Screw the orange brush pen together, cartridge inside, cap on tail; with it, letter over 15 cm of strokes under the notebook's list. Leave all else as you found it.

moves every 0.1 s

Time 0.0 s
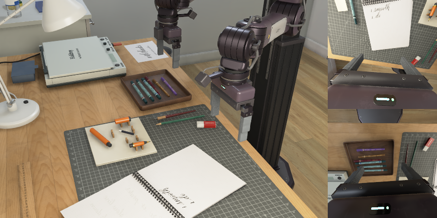C533 R506640537500600500542500409110e549593617 L541636431500600500458500591110e591592506

R500499501 L501499501
R501496501 L501496501
R501490501e500491499 L500489502e499491499
R500483502e500482499 L500482502e499482499
R500480502e500478499 L501480501e500478499
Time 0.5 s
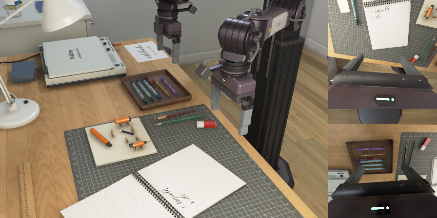C533 R506634537500600500542500409110e549589617 L541630431500600500458500591110e591588506

R501484502e500481499 L501483501e500481499
R501490501e499489499 L500489501e499489499
hold
hold
hold
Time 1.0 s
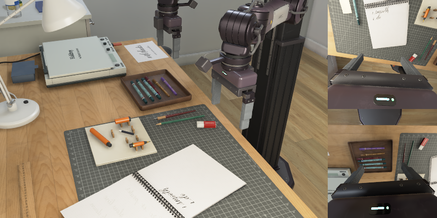C533 R506631537500600500542500409110e549584617 L541627431500600500458500591110e591583506

hold
L501499502
B501502500
B505508499
B511516497
B516524495
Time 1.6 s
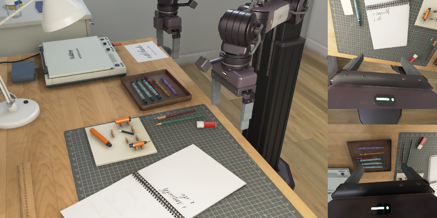C533 R505631535500600500542500409110e548584613 L540626429500600500458500591110e590583502

B521532494
B525539493
B529544493
B532547492
B534551491
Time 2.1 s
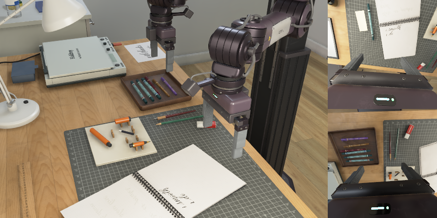C533 R500631510500600500539500408110e545584588 L532627403500600500461500592110e584583476

B535554490
B536555490
B537555490
B536554490
B534552491
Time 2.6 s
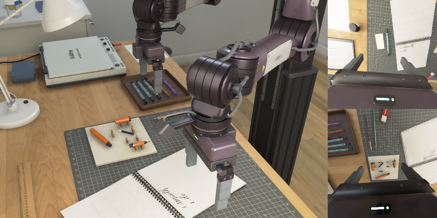C533 R492631477500600500536500407110e540584553 L520627369500600500464500593110e575583440

B532549491
B530545492
B526539493
B522533494
B517526495
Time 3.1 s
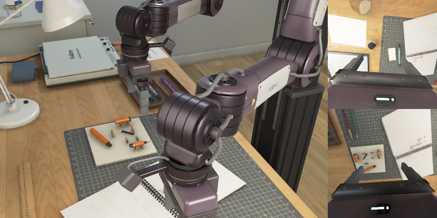C533 R484631451500600500533500406110e535584527 L509627342500600501467500594110e566583413

B512518497
R501499503 B507511498
hold
hold
hold
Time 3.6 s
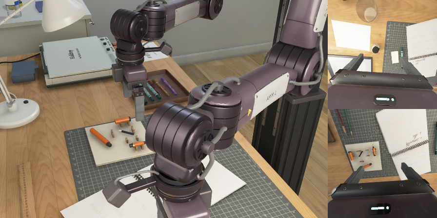C533 R483631446500600500532500405110e534584521 L507627337500600500468500595110e564583407

hold
hold
hold
hold
hold
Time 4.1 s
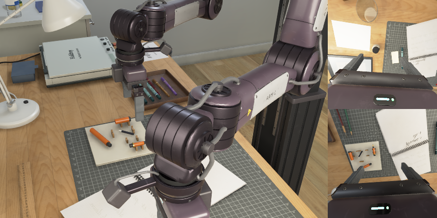C533 R482631446500600500532500405110e533584521 L506627337500600500468500595110e564583406

hold
hold
R500501502500498500460 L501500504500500500460
R499503505500494500460 L503501509500500500460
R497507511500485500460 L506503522500500500460
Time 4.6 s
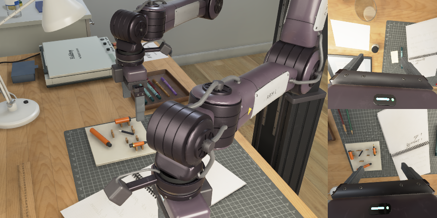C533 R482632447500600500536500407110e534584521 L507628339500600500468500595110e565583408

R495511518500474500500 L509505536
R493516525499465500500 L511508550500500500460
R491519530499459500460 L512509557500500500460
R490521531500455500460 L511511559500500500460
R490522530500454500460 L509512559500500500463
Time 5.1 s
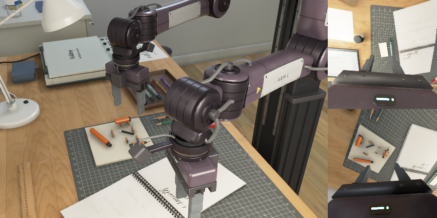C533 R478641461500600500587500451067e540584526 L513632365500600500468500595041e582583424

R490522530500454500460 L505513558
R490521531500454501463 L502513558
R490521531500454501500 L499513557
R489521530500454500500 L496513557
R489522530500454500500 L491515556
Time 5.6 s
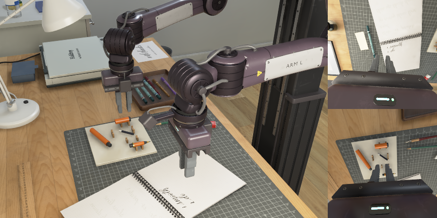C533 R472654477500600500592500538016e537583533 L514640398500600500468500595019e600579425

R490521530500455500500 L487516554
R491520528500459500500 L482515553500499501500
R492519524500464500500 L478515553
R495519517500475500500 L475516552
R498518510499485500500 L472517551
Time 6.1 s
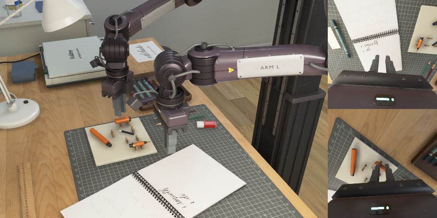C533 R467665491500600500545500589016e523579546 L504649428500600499467501594019e592581414

R500513504 L469517551501500500500
R500507501500499500500 L467516549
L467516546
L469516540
L477517528
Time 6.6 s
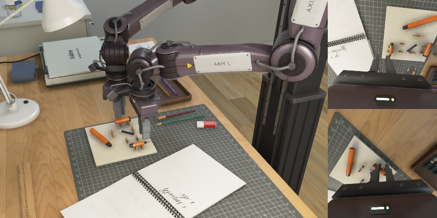C533 R467668492500600499538501592016e521578547 L487659454500600499467501594019e568583424

L487517517
L495513507
L499507501
hold
hold
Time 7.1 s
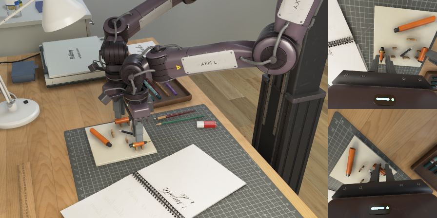C533 R467668492500600498538501592016e521578547 L483665459500600500467500594019e563582428

hold
hold
hold
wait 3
L501500499
hold
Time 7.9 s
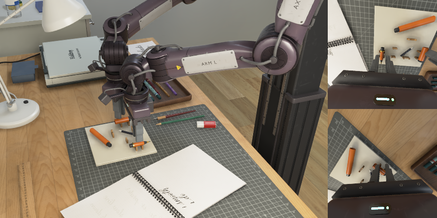C533 R467668492500600498538501592016e521578547 L484665459500600500467500594019e563582428

hold
hold
L500503499
L500507499e498500497
L499510499e496500497
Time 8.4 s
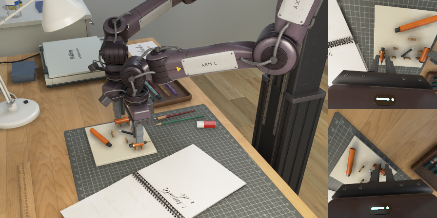C533 R467668492500600498538501592016e521578547 L484667458500600500467500594019e562583427

L500512499e496500499
L500509500e497499499
L500506499e498499498
hold
hold
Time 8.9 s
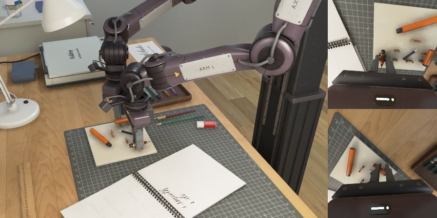C533 R467668492500600498539501592016e521578547 L483671458500600500467500594019e561582427

L500502499500499500500
hold
hold
L501502499500500500482
hold
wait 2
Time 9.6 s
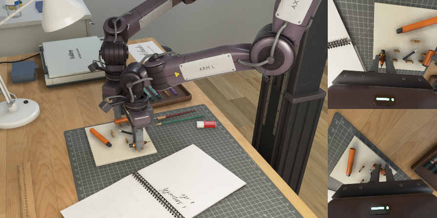C533 R467668492500600498539501592016e521578547 L483671458500600500466500594015e561582427

hold
hold
L501500500
L501498500
R503505500 L501492500500501501500
R503502498 L501484499500502501500
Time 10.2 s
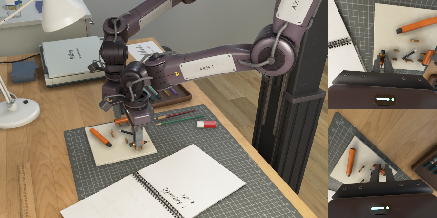C533 R467668492500600499539501592016e521578547 L483669458500600500467500594010e562583426

R505495492 L502483498501506504500
R509485483 L504486497501513508500
R510483476501500501500 L506489496500521514500
R511493472 L508491495498529520500
R509505476 L509492495496534523500
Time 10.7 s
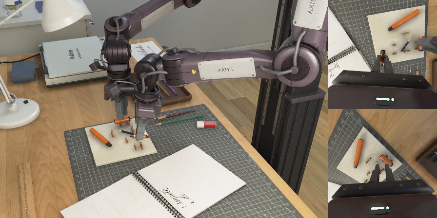C533 R470663482500600500539500592016e523580543 L485662457479598503499497600010e573584413

R506515484 L510491496493535525500
R503516492 L509490496490534526500
R501511497 L510491496487533526500
R501505500 L511490495484532526500
R501501501 L511490495481529527500
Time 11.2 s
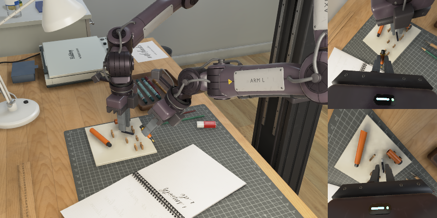C533 R472669478500600500539500592016e520580540 L490656454439578512555531578010e576577385

L511489496478527529500
L512488495475524529500
L512488495473521529500
L511488495472518529500
L510488496474514527500
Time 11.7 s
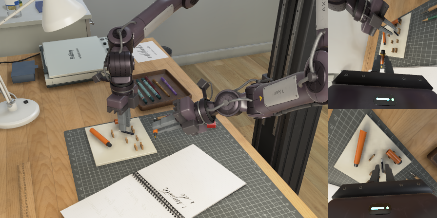C533 R472669478500600500539500592016e520580541 L497650451411542517546586523010e576576383

L509490497478510522500
L508493498484506516500
L505496499491503509500
hold
L500500500499500501500
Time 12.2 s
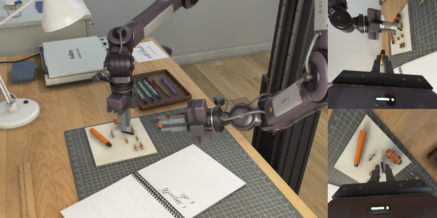C533 R472669478500600500539500592016e520580541 L500647449405523519522597496010e576578387

L500500500
hold
hold
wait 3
R502499500
hold
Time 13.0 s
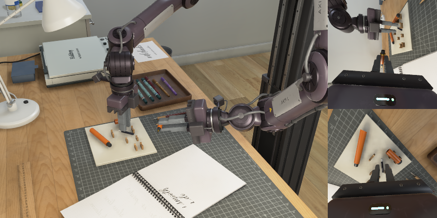C533 R472669478500600500539500592016e520580541 L499647449404523519522597495010e576578387

hold
hold
R501503500
R501506500
R501508500
R501509500
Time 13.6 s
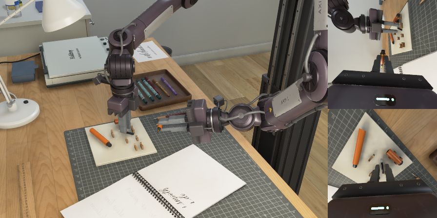C533 R472672478500600500539500592016e519580540 L499647449404523519522597495010e576578387

R501507500
R500505500
hold
hold
hold
R500501500500500500484
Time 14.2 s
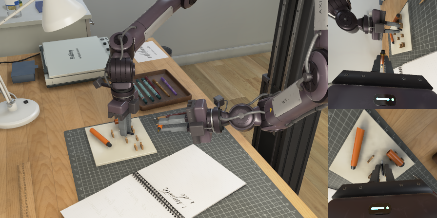C533 R472674478500600500539500592016e518580540 L500647449404523519522597495010e576578387

hold
hold
hold
hold
hold
R501500501
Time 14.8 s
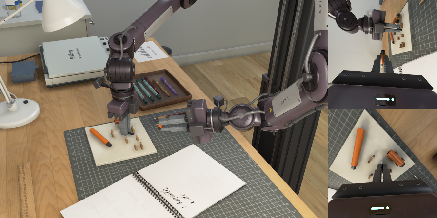C533 R472674477500600500539500592005e518580540 L499647449404523519522597495010e576578387

R501498501
R501494501
R501486500500502500500
R502481500500505500500e512503499
R505481500500512500500
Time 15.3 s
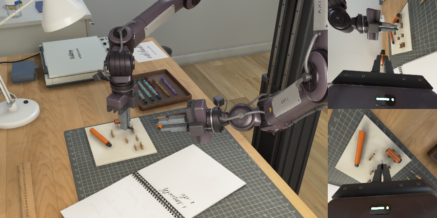C533 R473668477500600500544500590005e521580540 L499647449404523519522597495010e576578387

R507482499500522500500
R509482498500532500500
R511482497500540500500
R512482497500545500500
R512482497500546500500
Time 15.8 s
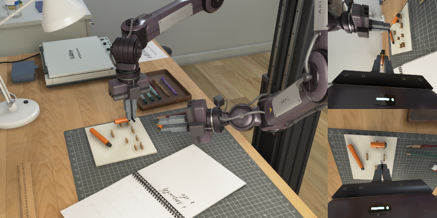C533 R478658476500600499592500538005e537583537 L500647449404523519522597495010e576578387

R512483498500545500500
R512484498501545500500
R511485497501546500500
R512486497500546500500
R512487498500546500500
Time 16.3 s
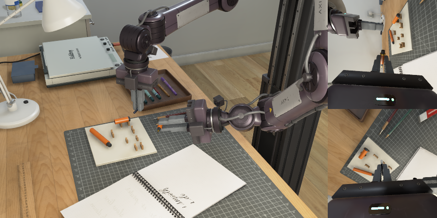C533 R484649474500600500588500452005e548582536 L499647449404523519522597495010e576578387

R512489497500546500500
R512491497500546500500
R512492498500545500500
R511493498500545500500
R512495498500546500500
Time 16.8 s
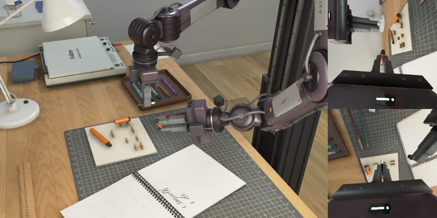C533 R490645472500600500518500402005e551581539 L499647449404523519522597495010e576578387

R512497498500546500500
R512498498500546500500
R512499497500546500500
R512500497500546500500
R511501498500546500500
